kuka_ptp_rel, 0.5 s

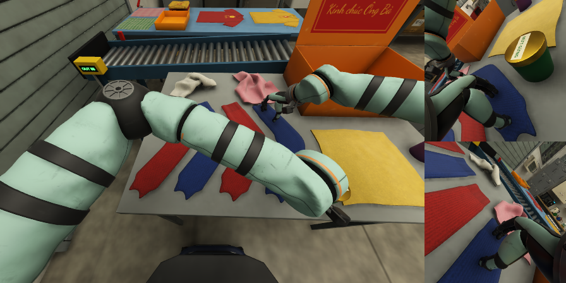R joints 100 73 -86 97 -116 50 -162, 650 -218 14, 0 0 -100, 91 41 -1, 50, tips 13 8 105, 18 71 106, 3 71 105. L joints 116 10 -81 103 83 -97 121, 399 -196 22, -1 0 -100, -86 51 1, 50, tips 13 -8 105, 18 -71 106, 3 -71 105. Torso joints 100. Base. Head 0 36. Camera 254 -2 401, 57 0 -82, 0 -100 0

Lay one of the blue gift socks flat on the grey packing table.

R: PTP_REL {A1 -0.21, A2 -0.06, A3 -0.02, A4 -0.04, A5 -0.12, A6 -0.20, A7 0.13}
R: GRIP(50.4)
R: SET_middle({middle_x 0.0, middle_y -0.9, middle_z -0.1})
L: PTP_REL {A1 -0.30, A2 -0.12, A3 -0.19, A4 -0.22, A5 -0.40, A6 0.20, A7 -0.17}
L: GRIP(50.4)
